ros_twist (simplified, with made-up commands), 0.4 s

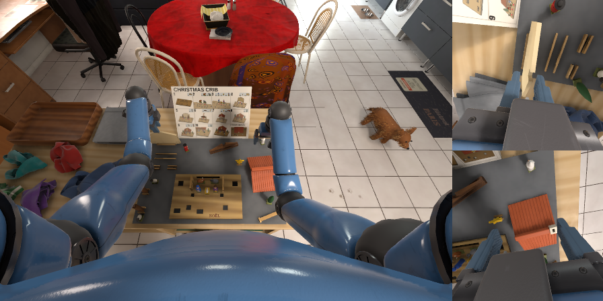R 553 -187 210, 10 0 -99, 0 -100 0, 94. L 652 348 182, 7 -1 -100, -100 1 -7, 26. Base. Head 0 60. Camera 97 0 910, 50 0 -87, 0 -100 0

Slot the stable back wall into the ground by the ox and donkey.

right_twist: {linear: {x: 0.000, y: 0.000, z: 0.000}, angular: {x: 0.00, y: 0.00, z: 0.00}}
right_gripper: {position: 0.094}
left_twist: {linear: {x: -0.018, y: 0.000, z: -0.017}, angular: {x: -0.36, y: -0.15, z: -0.02}}
left_gripper: {position: 0.026}
cmd_vel: {linear: {x: 0.000, y: 0.000}, angular: {z: 0.000}}
head: {pan: 0.00, tilt: 0.00}
